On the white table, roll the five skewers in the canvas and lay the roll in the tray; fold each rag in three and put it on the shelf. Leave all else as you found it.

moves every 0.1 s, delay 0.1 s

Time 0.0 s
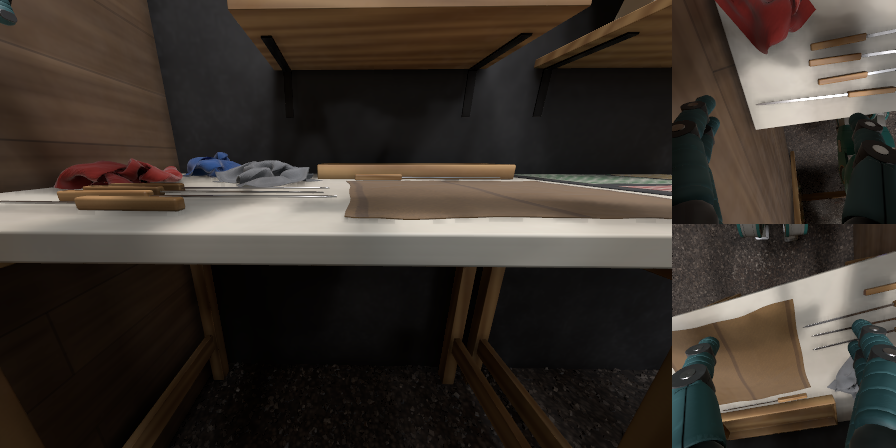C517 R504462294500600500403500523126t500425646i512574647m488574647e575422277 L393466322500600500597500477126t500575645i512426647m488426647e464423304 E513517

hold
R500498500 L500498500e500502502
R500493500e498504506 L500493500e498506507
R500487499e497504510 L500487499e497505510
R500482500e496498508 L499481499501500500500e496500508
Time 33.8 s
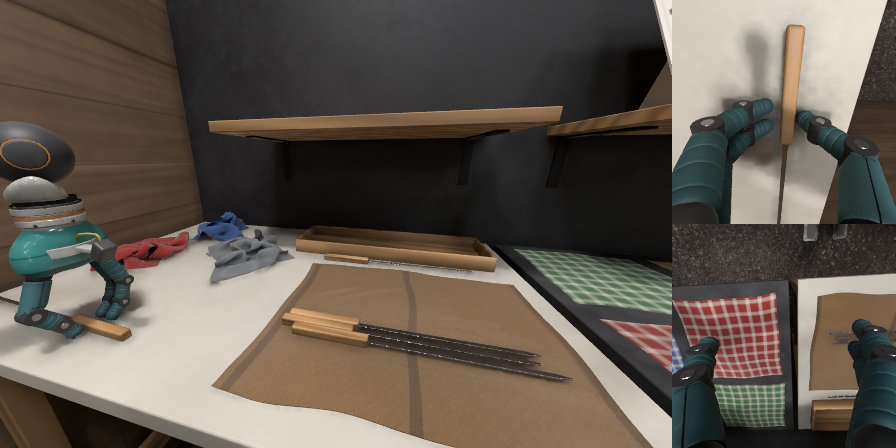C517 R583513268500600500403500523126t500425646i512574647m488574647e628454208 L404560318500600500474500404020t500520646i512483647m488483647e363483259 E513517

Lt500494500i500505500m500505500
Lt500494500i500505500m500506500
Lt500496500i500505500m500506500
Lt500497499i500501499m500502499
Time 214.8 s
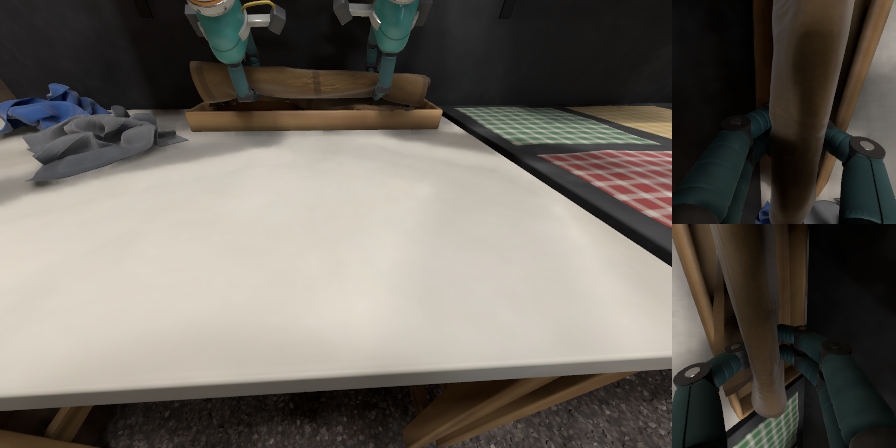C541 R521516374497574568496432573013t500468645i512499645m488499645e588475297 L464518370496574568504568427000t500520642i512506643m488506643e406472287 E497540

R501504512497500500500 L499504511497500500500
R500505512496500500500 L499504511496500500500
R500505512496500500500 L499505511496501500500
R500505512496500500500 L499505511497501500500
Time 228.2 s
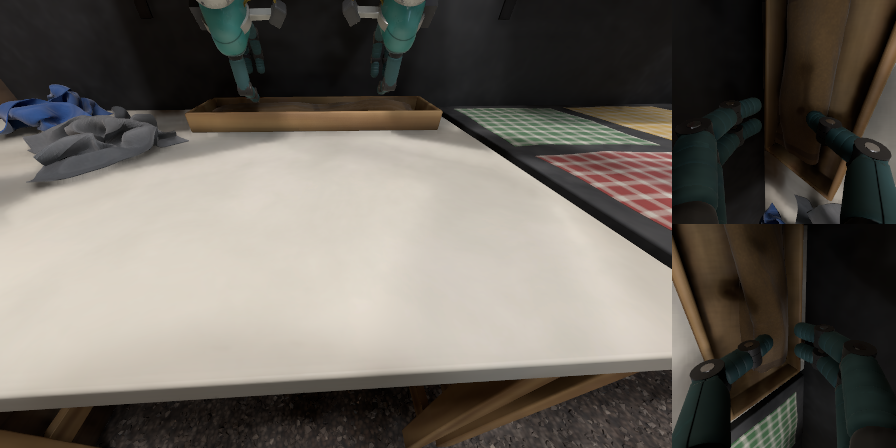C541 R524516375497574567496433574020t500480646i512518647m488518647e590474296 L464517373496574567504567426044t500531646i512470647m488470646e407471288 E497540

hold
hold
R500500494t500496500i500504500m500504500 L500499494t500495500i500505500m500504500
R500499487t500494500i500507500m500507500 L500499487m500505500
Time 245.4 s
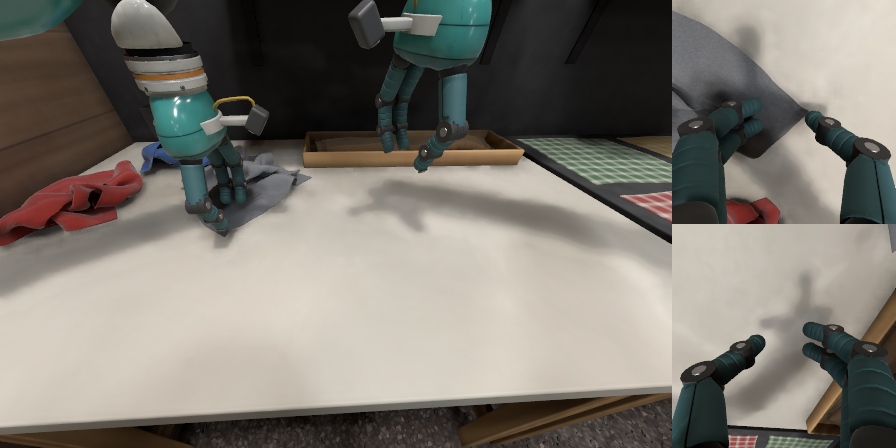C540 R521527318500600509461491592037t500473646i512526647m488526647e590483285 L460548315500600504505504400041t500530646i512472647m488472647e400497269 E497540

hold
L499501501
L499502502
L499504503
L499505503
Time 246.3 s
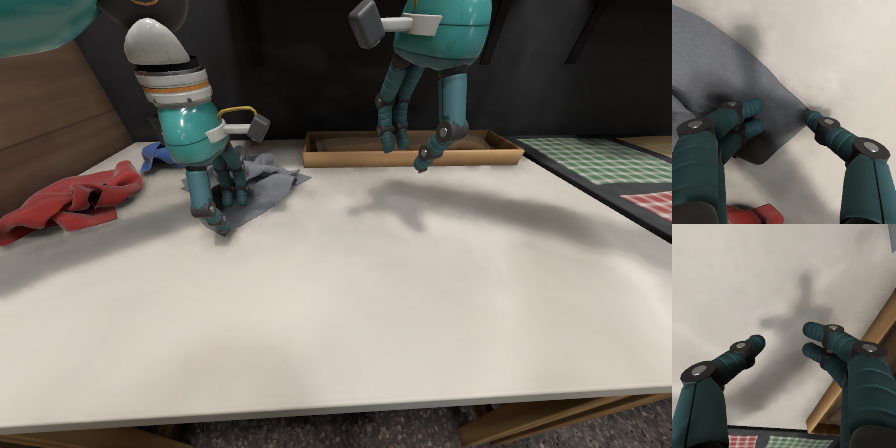C540 R521528318500600509461491592037t500473646i512526647m488526647e590483285 L460551318500600504505504400040t500529646i512472646m488473646e401498269 E497540

L500505500
L500503500
L500503500
hold
L500503500501500500500
hold
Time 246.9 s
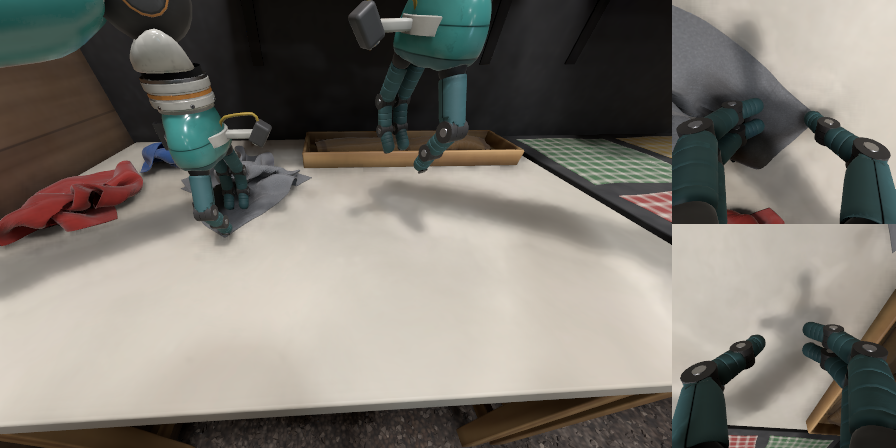C540 R521528318500600509461491592037t500473646i512526647m488526647e590483286 L460552318500600504505504400040t500529645i512472646m488473646e401498269 E497540

hold
Lt500496500i500503500m500504500
Li500504500
L500503500502500500500t500496500m500504500
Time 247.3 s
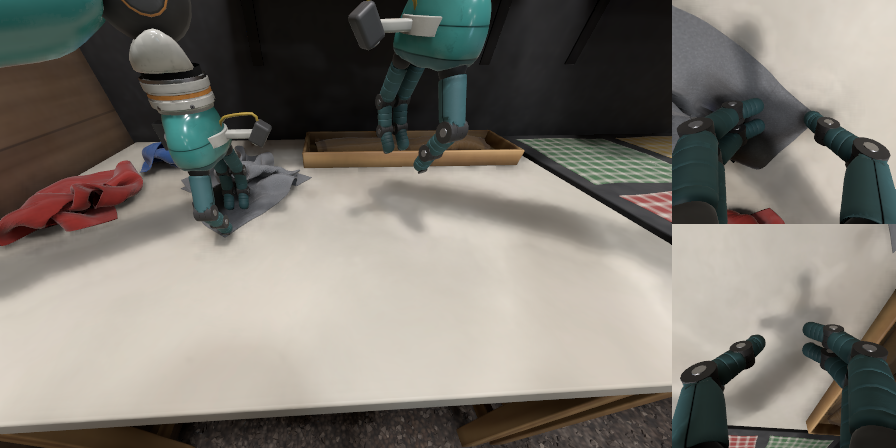C540 R521528318500600509461491592037t500473646i512526647m488526647e590483286 L460552318500600504505504400036t500527645i512474646m488475646e401498269 E497540

Lt500496500i500504500m500504500
Lt500496500i500504500m500504500
L499503500502500501500i500504500m500504500
Lt500496500i500504500m500504500
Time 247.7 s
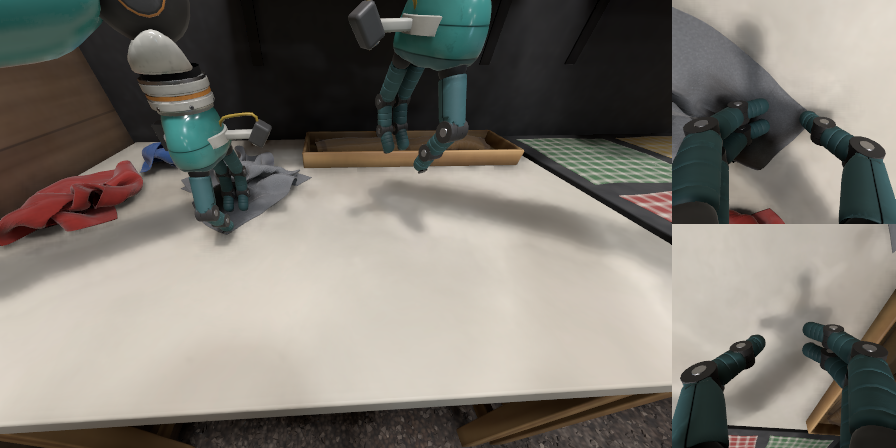C540 R521528318500600509461491592037t500473646i512526647m488526647e590483286 L460552318499600507504507400027t500523645i512479646m488480646e401498269 E497540

Li500504501m500504501
L499503500501499500500t500497501i500504501m500504501
L499503500502499500500t500497501i500504500m500505500
L499503500502500500500t500497501i500506500m500506500
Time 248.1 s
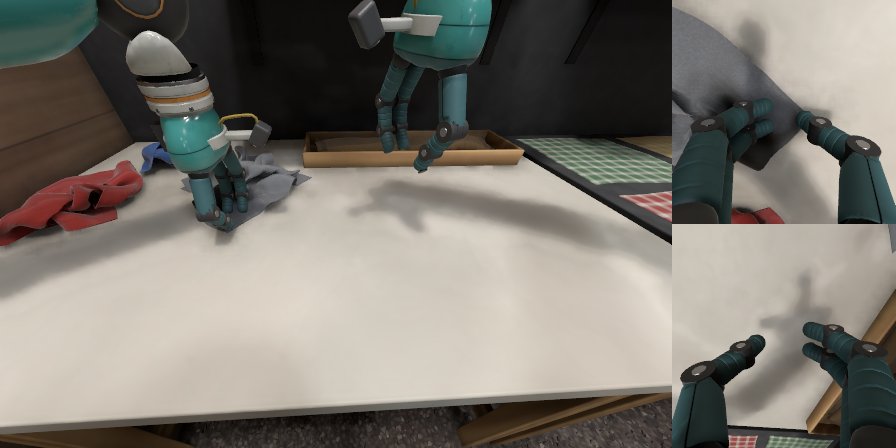C540 R521527318500600509461491592037t500473646i512526647m488526647e590483286 L460552317500600508505508400019t500519645i512483647m488484647e400499268 E497540

Lt500496501i500506500m500506500
L499504501501500500500t500496501i500505500m500506500
L499504501502500500500t500496501i500506500m500506500
Lt500496501i500506500m500506500
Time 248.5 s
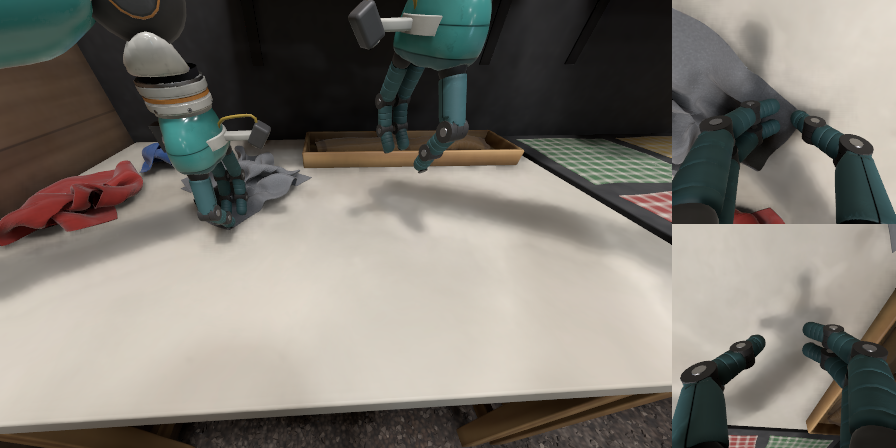C540 R521528318500600509461491592037t500473646i512526647m488526647e590483286 L460552318500600509505509401007t500514645i512489647m488491647e400499268 E497540

Lt500496501i500506500m500506500
Lt500496500i500506499m500506499
Lt500496500i500506499m500506499
Lt500496501i500506500
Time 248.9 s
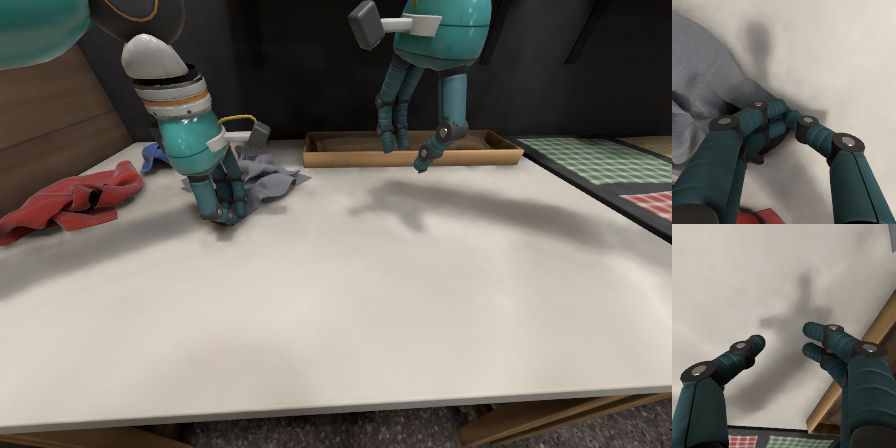C540 R521528318500600509461491592037t500473646i512526647m488526647e590483286 L460552318500600510505510401000t500507645i512496647m488497647e400499268 E497540

Lt500497501
Lt500496501
Lt500497500i500502499m500501500
Lt500496498i500505497m500505498
L499503501502500501500t500504499i500497499m500497499
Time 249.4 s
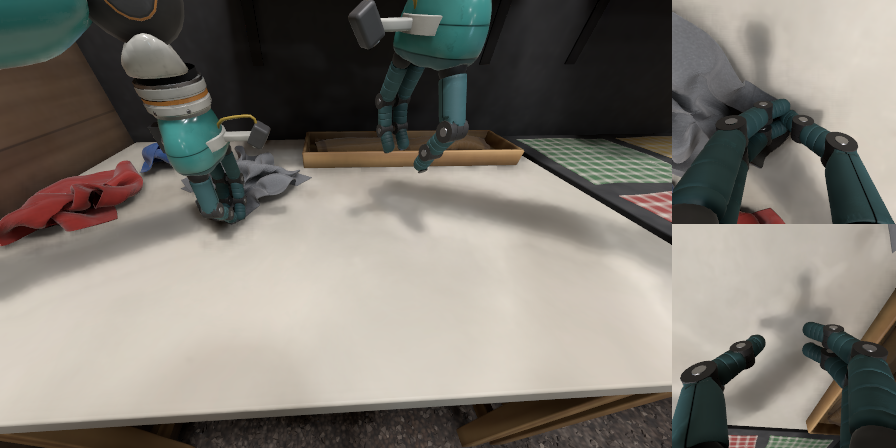C540 R521528318500600509461491592037t500473646i512526647m488526647e590483286 L460552318500599510505510401000t500505646i512498648m488497648e399499268 E497540

L499502502503500501500t500516500i500484500m500484500
L499501502504499500500t500524500i500478500m500476500
L499500502503499500500t500525501i500481500m500481500
L499500501503500500500t500522501i500484500m500485500
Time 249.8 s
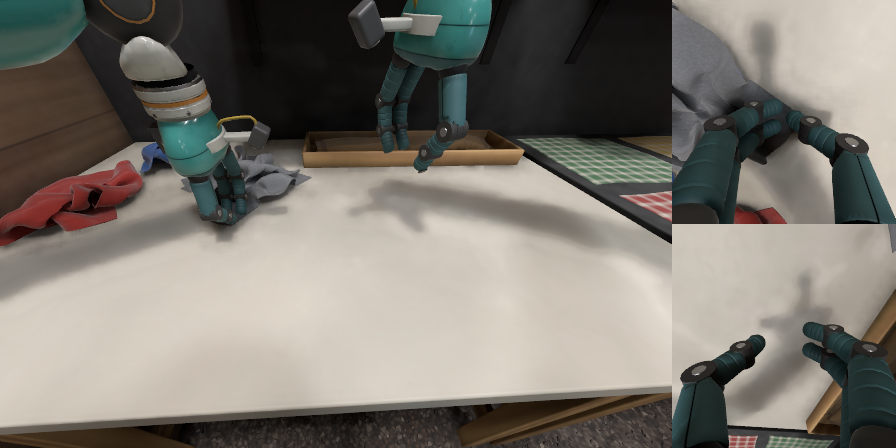C540 R521527318500600509461491592037t500473646i512526647m488526647e590483286 L460551319499599515505515401025t500521644i512480647m488479647e399499267 E497540

L500501501503500500500t500518501
L500502501t500514501i500494500
L500502502
L499503502501500501500
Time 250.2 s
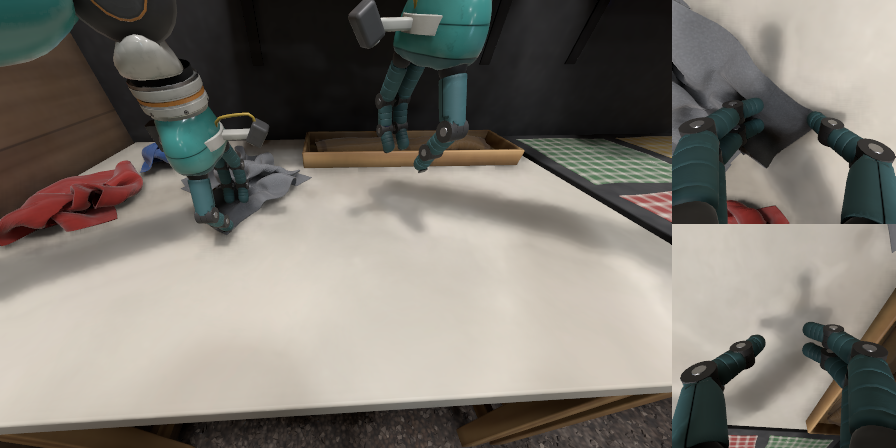C540 R521528318500600509461491592037t500473646i512526647m488526647e590483285 L460551320499598518505518402046t500534645i512471647m488471647e398499267 E497540

L499503502i500502499m500502499
L499503502t500496500i500505499m500505499
L499503502501500500500t500489499i500509498m500509498
L499502503t500482497i500512497m500512497
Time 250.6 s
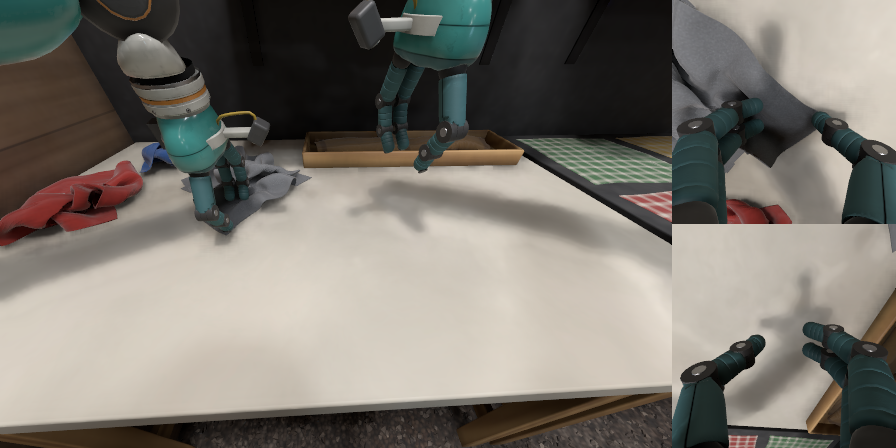C540 R521528318500600509461491592037t500473646i512526647m488526647e590483286 L459551321499598518505518402041t500533644i512475646m488475646e399499267 E497540

L499501503
L500500503t500504502i500491502m500491502
L500499503501500500500
L500499503i500489502m500489502
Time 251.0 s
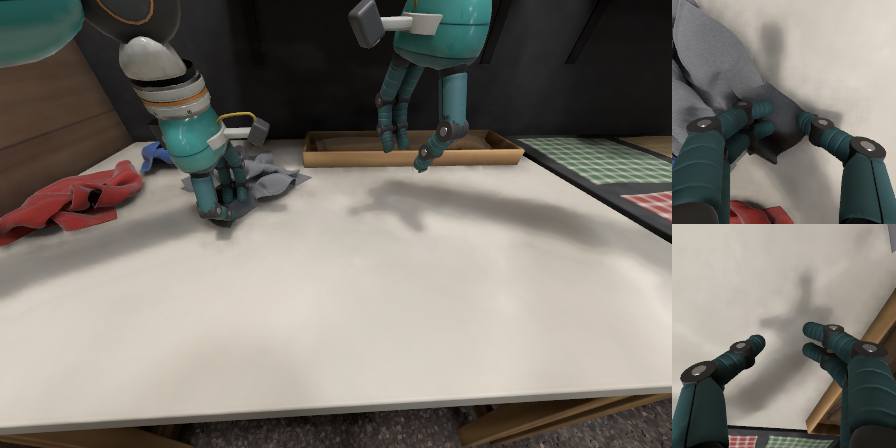C540 R521527318500600509461491592037t500473646i512526647m488526647e590483285 L459551322499598519505519402035t500527645i512475646m488475646e399498267 E497540

L500500503501500500500
L500500502t500502500
L500500502501500500500m500499500
hold
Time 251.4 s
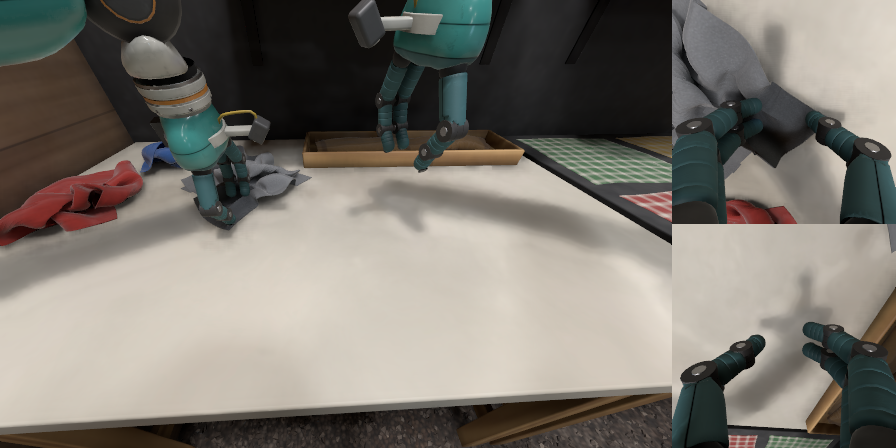C540 R521527318500600509461491592037t500473646i512526647m488526647e590483285 L459551323499598521505521402044t500531645i512471646m488471647e399498267 E497540

hold
hold
L500502501497500500500
L499504501493500500500
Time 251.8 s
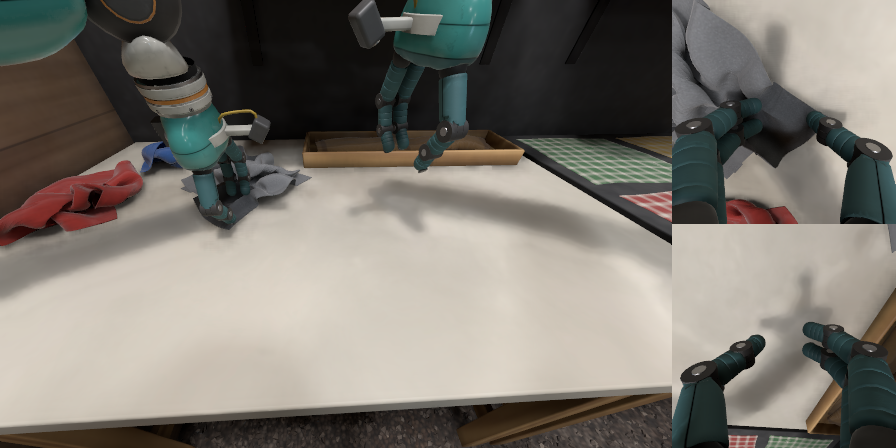C540 R521527318500600509461491592037t500473646i512526647m488526647e590483285 L459551323499598519505519402044t500531645i512470646m488471647e400498268 E497540

L499505501491500500500
L500505501492500500500e507496507
L500505501492500499500
L500506501492500499500t500501501
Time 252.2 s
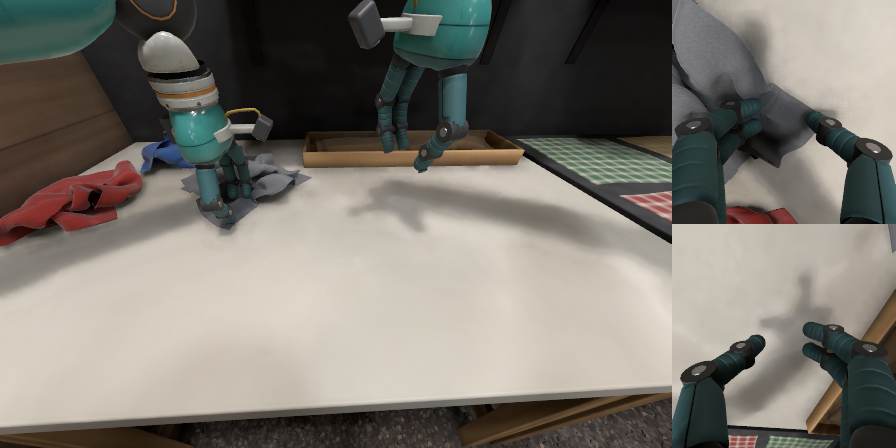C540 R521528318500600509461491592037t500473646i512526647m488526647e590483286 L459552324500600505505505400042t500530645i512470646m488471647e403497271 E497540

hold
Lt500502501
hold
L500504499500500500500
